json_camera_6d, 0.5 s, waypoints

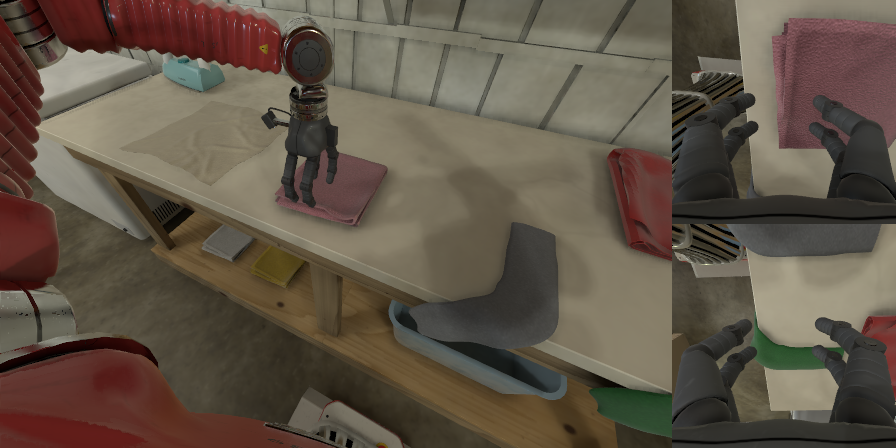R 458 69 315, 0 66 75, 46 -66 59, 70, tips 18 -43 147, 18 43 147, -18 43 147, -18 -43 147. L -46 -75 550, -2 69 72, 41 -65 64, 64, tips 18 40 147, 18 -40 147, -18 -40 147, -18 40 147. Camera 438, 0 -66 -75
{"right": {"position": [0.458, 0.069, 0.315], "rotation": [-0.889, -0.342, 0.304, 0.458, -0.664, 0.591], "gripper": 0.070, "thumb": [0.018, -0.043, 0.147], "index": [0.018, 0.043, 0.147], "middle": [-0.018, 0.043, 0.147], "ring": [-0.018, -0.043, 0.147]}, "left": {"position": [-0.046, -0.075, 0.550], "rotation": [-0.912, -0.308, 0.271, 0.410, -0.650, 0.640], "gripper": 0.064, "thumb": [0.018, 0.040, 0.147], "index": [0.018, -0.040, 0.147], "middle": [-0.018, -0.040, 0.147], "ring": [-0.018, 0.040, 0.147]}}

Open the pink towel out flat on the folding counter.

{"right": {"position": [0.458, 0.069, 0.315], "rotation": [-0.889, -0.342, 0.304, 0.458, -0.664, 0.591], "gripper": 0.070, "thumb": [0.018, -0.043, 0.147], "index": [0.018, 0.043, 0.147], "middle": [-0.018, 0.043, 0.147], "ring": [-0.018, -0.043, 0.147]}, "left": {"position": [-0.049, -0.040, 0.586], "rotation": [-0.931, -0.275, 0.241, 0.363, -0.774, 0.518], "gripper": 0.049, "thumb": [0.018, 0.031, 0.147], "index": [0.018, -0.032, 0.146], "middle": [-0.018, -0.031, 0.147], "ring": [-0.018, 0.032, 0.146]}}
